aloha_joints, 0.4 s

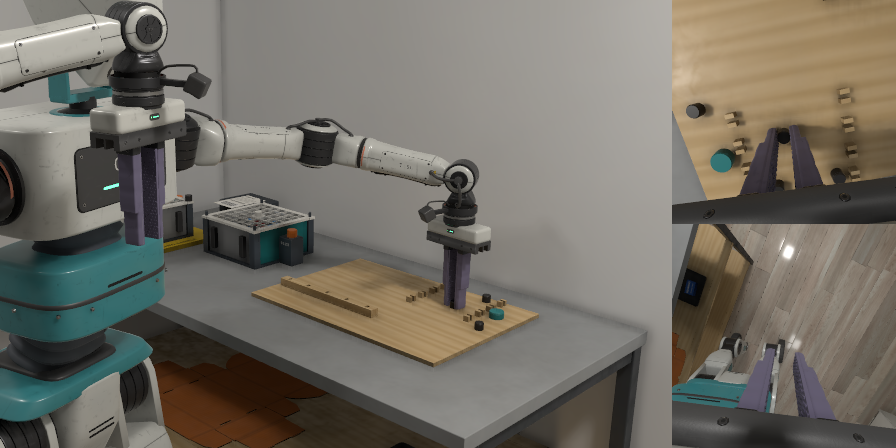R joints 137 44 -98 113 -50 100 -110, 329 -174 1189, 0 0 -100, 0 -100 0, 26. L joints 76 65 -84 55 -90 81 -121, 481 589 874, 0 0 -100, -94 35 0, 17. Torso joints 390. Base. Camera 1068 -1042 1521, -45 85 -27, 88 47 2
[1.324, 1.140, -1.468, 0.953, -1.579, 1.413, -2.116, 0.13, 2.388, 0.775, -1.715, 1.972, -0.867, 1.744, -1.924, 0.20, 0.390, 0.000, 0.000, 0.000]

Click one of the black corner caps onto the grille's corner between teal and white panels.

[1.403, 1.174, -1.446, 0.999, -1.604, 1.511, -2.102, 0.00, 2.388, 0.775, -1.715, 1.972, -0.866, 1.744, -1.924, 0.20, 0.390, 0.000, 0.000, 0.000]
